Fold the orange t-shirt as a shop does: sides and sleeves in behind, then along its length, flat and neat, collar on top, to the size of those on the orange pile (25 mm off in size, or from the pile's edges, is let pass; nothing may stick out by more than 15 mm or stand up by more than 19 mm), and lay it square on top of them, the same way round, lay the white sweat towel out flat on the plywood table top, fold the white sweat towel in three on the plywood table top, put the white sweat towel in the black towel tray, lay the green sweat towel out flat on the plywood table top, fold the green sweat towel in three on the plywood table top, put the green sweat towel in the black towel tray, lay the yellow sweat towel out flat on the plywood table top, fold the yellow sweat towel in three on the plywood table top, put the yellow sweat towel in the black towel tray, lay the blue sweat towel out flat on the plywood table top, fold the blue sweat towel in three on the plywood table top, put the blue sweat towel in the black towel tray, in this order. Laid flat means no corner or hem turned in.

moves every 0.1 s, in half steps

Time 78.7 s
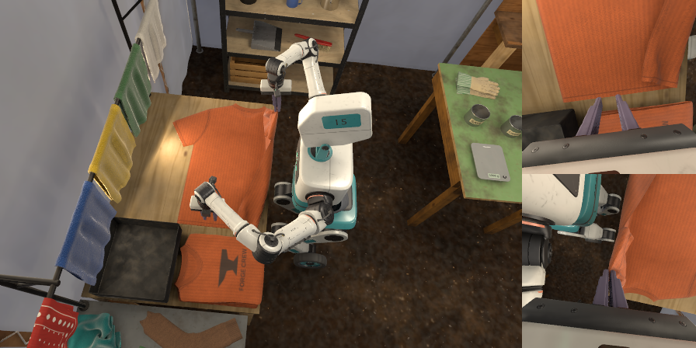C563 R536826497514599498401514507004e567787554 L466857373500600500600500493033e521787323

hold
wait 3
L515500500500500500503
L531500502500498500506
L541502505500496500500
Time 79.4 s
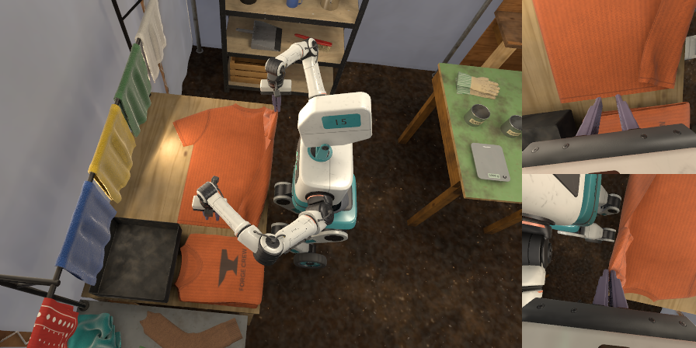C563 R536826496514599498401514507004e567787554 L469857373500600500600500494038e523787321

L543504506500494500505
L550508506500494500500
L552508505502494499505
L554512506501494497500
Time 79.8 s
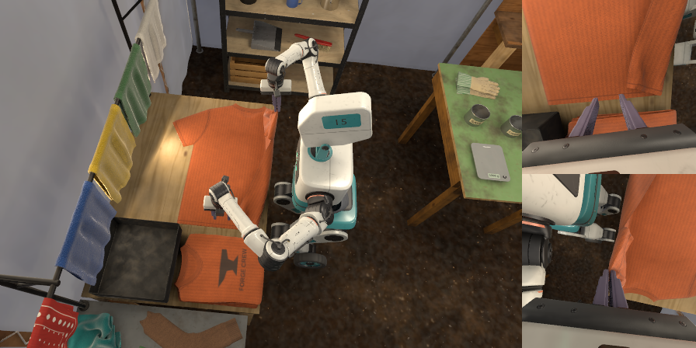C563 R536826497514599498401514507004e567787554 L479859375499600500600501498048e527787317

L557514507499494498504e519496484
L557516507499494498500e519496484
L555518508502494499500e517502484
L552524507
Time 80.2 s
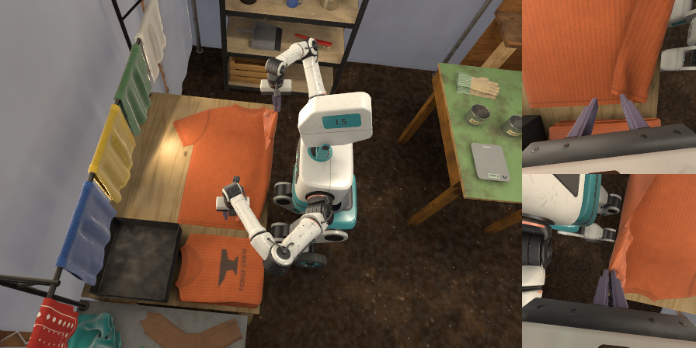C563 R536826497514599498401514507004e567787554 L491862376500600500600500503052e531787313

L550528506
L534532504
L518534501499500498500
L507536501
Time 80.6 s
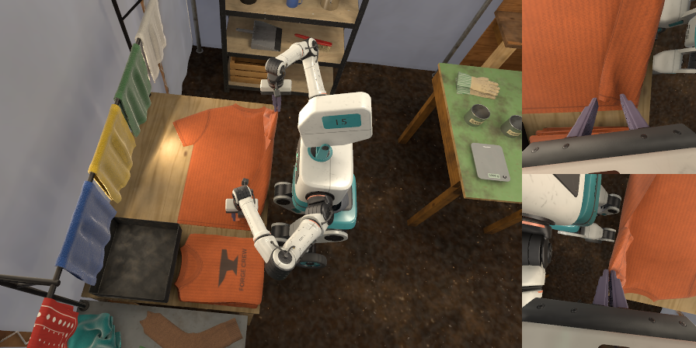C563 R536826497514599498401514507004e567787554 L499869377500600500600500503052e532789311

L503534501
L500520500
L500506500
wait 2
L498500501500500500490
